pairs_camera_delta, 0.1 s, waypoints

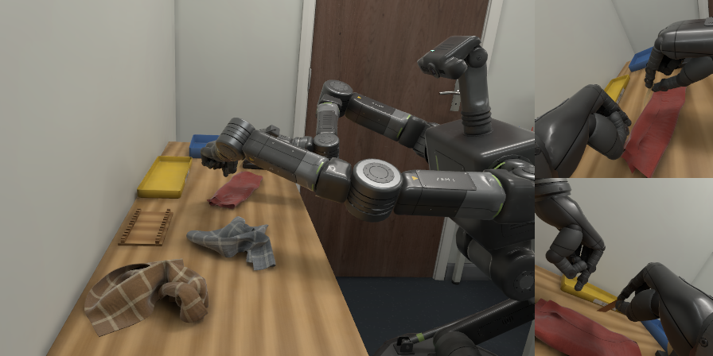R -60 -55 1183, -78 51 37, -58 -81 -10, 0, tips 15 41 124, 16 52 125, 6 45 63, -10 43 56, -22 42 51. L -110 -12 1125, -5 72 69, 47 62 -62, 0, tips 21 -44 80, 17 -48 125, 6 -44 75, -10 -40 66, -22 -38 60. Base. Camera 1231, 6 -95 -32

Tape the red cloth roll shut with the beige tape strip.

R: position x=-6 y=+24 z=+9 rotation rx=+0.1 ry=+0.0 rz=+0.3 thumb thumb_x=+2 thumb_y=+22 thumb_z=-10 index index_x=+4 index_y=-21 index_z=-11 middle middle_x=+0 middle_y=+0 middle_z=+0 ring ring_x=+0 ring_y=+0 ring_z=+0 little little_x=+1 little_y=+0 little_z=+0 | L: position x=+0 y=+0 z=+0 rotation rx=-0.1 ry=+0.0 rz=-0.1 thumb thumb_x=+1 thumb_y=-1 thumb_z=+1 index index_x=+0 index_y=+1 index_z=+0 middle middle_x=+0 middle_y=+1 middle_z=+1 ring ring_x=+0 ring_y=+0 ring_z=+0 little little_x=+0 little_y=+0 little_z=+0 | base forward=+1 left=-1 turn_left=+0.0
